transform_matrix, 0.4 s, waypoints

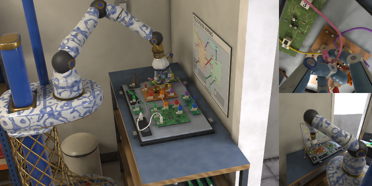R 569 78 71, 12 -2 -99, 4 -100 3, 20, tips 0 28 102, 6 11 147, -13 -3 143. Base. Camera 106 -1742 1053, 15 86 -49, 98 -21 -6
matrix: 0.992 0.044 0.118 0.569 0.047 -0.999 -0.021 0.078 0.117 0.026 -0.993 0.071; gripper: 0.020; thumb: 0.000 0.028 0.102; index: 0.006 0.011 0.147; middle: -0.013 -0.003 0.143
base: 0.000 0.000 0.000

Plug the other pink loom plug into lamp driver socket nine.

matrix: 0.992 0.041 0.119 0.569 0.044 -0.999 -0.021 0.078 0.117 0.026 -0.993 0.072; gripper: 0.012; index: 0.014 0.002 0.147; middle: -0.008 0.012 0.148
